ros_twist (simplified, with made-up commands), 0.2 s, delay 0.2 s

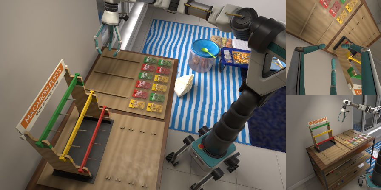R 533 -558 361, 25 16 -95, 57 77 28, 64, tips 0 -39 200, 33 19 200, -33 19 200. Base. Camera 844 189 1020, -37 -50 -79, -83 55 4

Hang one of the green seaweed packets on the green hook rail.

twist: {linear: {x: -0.154, y: 0.121, z: -0.149}, angular: {x: 0.20, y: 0.37, z: 0.29}}
gripper: {position: 0.075}
thumb: {thumb_x: 0.000, thumb_y: 0.000, thumb_z: 0.000}
index: {index_x: 0.000, index_y: 0.000, index_z: 0.000}
middle: {middle_x: 0.000, middle_y: 0.000, middle_z: 0.000}
cmd_vel: {linear: {x: 0.000, y: 0.000}, angular: {z: 0.00}}
